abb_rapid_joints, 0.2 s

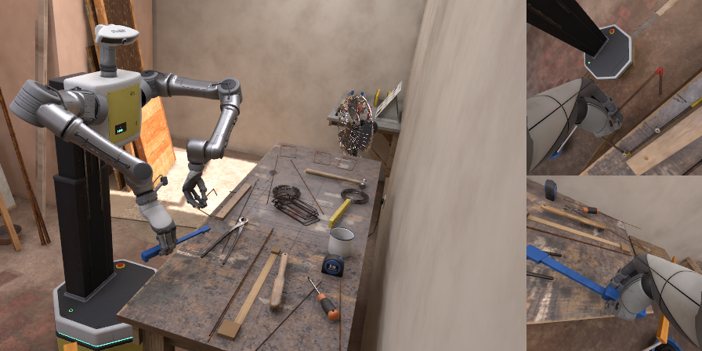R joints 99 88 -123 100 -112 37 -105, 588 -481 101, -1 9 -100, 89 -46 -5, 19, tips 16 34 133, 25 68 137, 7 69 138, -11 70 131. L joints 93 26 -104 95 -88 51 76, 515 -52 26, 61 -21 -76, 77 -5 63, 0, tips 18 -45 134, 25 -55 135, 7 -54 134, -11 -56 131. Torso joints 782. Base. Camera 1161 -1475 865, -25 88 -41, 95 31 9
T_ROB_R: MoveAbsJ [98.7,88.4,-123.2,99.7,-111.7,36.8,-105.1], vmax, fine, tool0;
T_ROB_R: g_MoveTo 18.5;
T_ROB_R: Set_thumb [15.9,33.7,133.0];
T_ROB_R: Set_index [25.1,67.6,136.8];
T_ROB_R: Set_middle [7.0,69.2,138.5];
T_ROB_R: Set_ring [-10.8,70.5,130.7];
T_ROB_L: MoveAbsJ [92.8,26.3,-103.6,95.2,-88.1,51.3,76.2], vmax, fine, tool0;
T_ROB_L: g_MoveTo 0.0;
T_ROB_L: Set_thumb [17.6,-44.6,133.8];
T_ROB_L: Set_index [24.9,-55.2,135.4];
T_ROB_L: Set_middle [6.5,-54.1,134.5];
T_ROB_L: Set_ring [-10.9,-55.9,131.3];
Set_torso [781.9];
Set_base [0.0,0.0,0.0];

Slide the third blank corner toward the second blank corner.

T_ROB_R: MoveAbsJ [98.7,88.4,-123.1,99.7,-111.6,36.8,-105.2], vmax, fine, tool0;
T_ROB_R: g_MoveTo 3.5;
T_ROB_R: Set_thumb [23.9,53.8,126.0];
T_ROB_R: Set_index [22.3,51.5,130.9];
T_ROB_R: Set_middle [6.3,63.1,136.4];
T_ROB_R: Set_ring [-10.8,67.6,129.8];
T_ROB_L: MoveAbsJ [93.9,27.8,-102.1,94.3,-85.3,53.1,73.2], vmax, fine, tool0;
T_ROB_L: Set_thumb [17.7,-48.0,132.8];
T_ROB_L: Set_index [24.0,-53.1,134.2];
T_ROB_L: Set_middle [6.6,-53.4,134.0];
T_ROB_L: Set_ring [-10.9,-56.0,131.1];
Set_base [0.1,0.1,0.0];
